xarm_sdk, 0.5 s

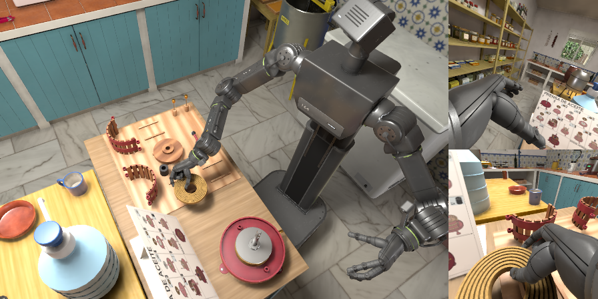R 590 -231 895, 46 40 -79, 60 -80 -5, 22, tips 12 15 104, 13 63 105, 6 36 54, -8 35 49, -18 33 44. L 486 345 1217, 49 -73 -49, -86 -49 -12, 81, tips 13 10 103, 18 -89 104, 3 -89 105, -11 -90 102, -24 -88 86. Base. Camera 913 269 1960, -44 -39 -81, -73 68 6
right.set_servo_cartesian([589.9, -231.1, 894.8, -176.5, -37.5, 35.0])
right.set_gripper_position(228)
right.move_thumb(12.0, 15.3, 104.1)
right.move_index(12.9, 62.7, 104.8)
right.move_middle(5.7, 36.3, 54.0)
right.move_ring(-8.4, 34.6, 49.1)
right.move_little(-17.9, 33.3, 44.1)
left.set_servo_cartesian([485.9, 344.8, 1216.8, -166.1, -60.0, -72.2])
left.set_gripper_position(850)
left.move_thumb(12.6, 10.3, 103.3)
left.move_index(17.7, -89.0, 104.3)
left.move_middle(3.3, -89.5, 105.3)
left.move_ring(-10.6, -90.1, 102.1)
left.move_little(-23.6, -87.9, 85.7)
base.move(0.0, 0.0, 0.0)

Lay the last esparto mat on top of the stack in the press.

right.set_servo_cartesian([588.2, -137.5, 952.2, -176.2, -38.1, 59.5])
right.set_gripper_position(75)
right.move_thumb(13.6, 30.2, 101.1)
right.move_index(14.4, 48.1, 101.8)
right.move_middle(5.7, 36.8, 52.9)
right.move_ring(-8.4, 35.8, 46.8)
right.move_little(-17.9, 34.4, 42.8)
left.set_servo_cartesian([485.8, 344.7, 1216.9, -166.1, -59.9, -72.3])
base.move(-0.1, -0.1, 0.0)
